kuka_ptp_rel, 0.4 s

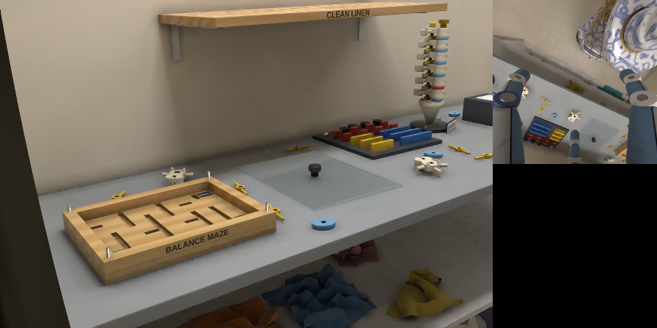R joints -27 -18 -46 102 -13 90 -108, 307 -164 307, 0 0 -100, 0 100 0, 142, tips 0 -82 147, 71 41 147, -71 41 147. Torso joints 453. Base. Camera -218 977 433, 82 -48 -32, -52 -86 -3

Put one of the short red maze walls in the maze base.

PTP_REL {A1 1.13, A2 1.39, A3 -0.38, A4 0.19, A5 0.87, A6 -1.25, A7 3.57}
GRIP(129.4)
SET_thumb({thumb_x 0.0, thumb_y 12.0, thumb_z 0.0})
SET_index({index_x -10.0, index_y -6.0, index_z 0.0})
SET_middle({middle_x 10.0, middle_y -6.0, middle_z 0.0})
